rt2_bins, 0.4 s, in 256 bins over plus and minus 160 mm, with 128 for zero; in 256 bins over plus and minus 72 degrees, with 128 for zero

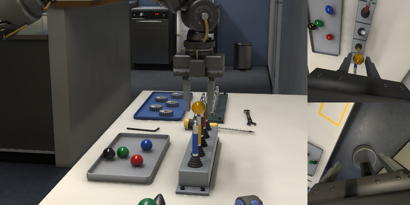R 457 19 272, 0 0 -100, 0 -100 0, 110. L 584 541 165, 0 1 -100, 73 68 0, 40. Camera 1467 -195 456, -80 55 -24, 57 82 -1

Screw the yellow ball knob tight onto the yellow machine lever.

0 128 128 128 128 128 128 0 128 128 129 128 127 214 163
